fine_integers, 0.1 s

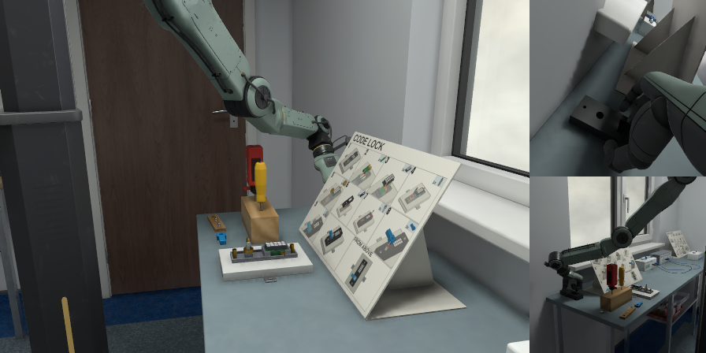R 647 80 25, 15 -9 -98, -38 -93 3, 38, tips 19 17 139, 20 96 140, 8 52 90, -13 49 79. Base. Camera -116 -800 398, 47 85 -24, 87 -49 -1
64714,7976,2496,30160,-5840,2538,3776,1926,1701,13853,1967,9569,14004,823,5205,8973,-1329,4866,7946,0,0,0

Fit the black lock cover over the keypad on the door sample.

64830,8011,1354,30179,-5830,2592,3760,1920,1694,13852,2016,9587,13991,825,5208,8903,-1333,4843,7906,14,0,0
